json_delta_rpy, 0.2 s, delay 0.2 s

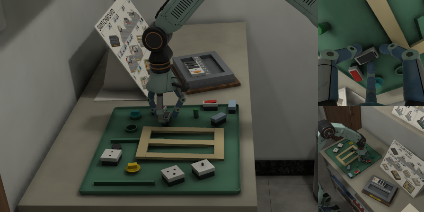R 509 -65 34, 0 1 -100, 91 41 0, 40, tips 0 -28 146, 24 14 146, -24 14 146. Base. Camera 293 1327 770, 15 -88 -45, -99 -12 -9

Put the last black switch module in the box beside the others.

{"arm": {"position": {"x": 4.5, "y": -2.6, "z": 13.3}, "rotation": {"roll": 0.0, "pitch": 0.0, "yaw": 7.0}, "grip": 0.43, "thumb": {"thumb_x": 0.0, "thumb_y": -5.8, "thumb_z": 0.0}, "index": {"index_x": 5.1, "index_y": 3.1, "index_z": 0.0}, "middle": {"middle_x": -4.8, "middle_y": 3.2, "middle_z": 0.1}}}
